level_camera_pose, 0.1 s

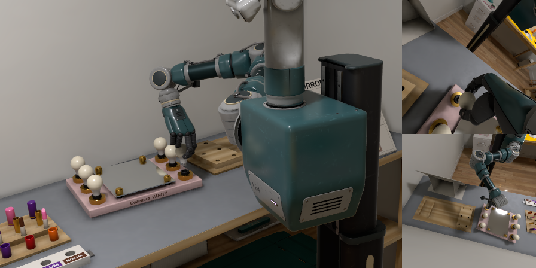R -93 557 1494, -13 97 21, 52 25 -82, 37, tips 15 20 125, 24 71 125, 6 73 125, -10 43 56, -22 42 51. Base. Camera 677, -2 32 95, 100 7 0
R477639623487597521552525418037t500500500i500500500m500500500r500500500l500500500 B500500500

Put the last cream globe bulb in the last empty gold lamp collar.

R477642623487597521552525418022t501514498i499494499m500492498l501499501
